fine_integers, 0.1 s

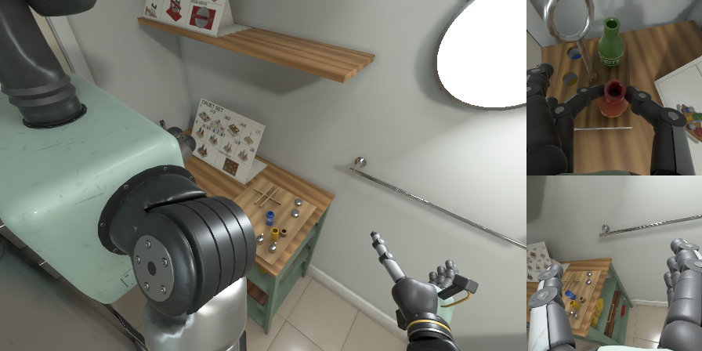R 409 -463 392, 91 35 -21, 30 -92 -25, 126, tips 0 -75 145, 23 74 147, 0 74 147, -23 74 147. L 463 578 133, 19 74 -64, 97 -26 -2, 19, tips 0 20 144, 23 -78 145, 0 -17 146, -23 -81 144. Base. Camera 4 -382 851, 58 45 -68, 64 -76 4
40878,-46340,39226,-21769,-1148,-16769,12610,0,-7531,14509,2303,7366,14673,0,7366,14673,-2303,7366,14673,46310,57757,13347,-19507,-14811,-8990,1910,0,1983,14435,2303,-7751,14501,0,-1698,14583,-2303,-8144,14394,0,0,0

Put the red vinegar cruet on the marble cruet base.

40869,-46365,39224,-21768,-1148,-16769,12610,0,-7528,14510,2303,7360,14675,0,7360,14675,-2303,7360,14675,46258,57699,12931,-19505,-14815,-9003,457,0,1233,14185,2303,-7752,14498,0,-747,14283,-2303,-8114,14409,11,11,-4
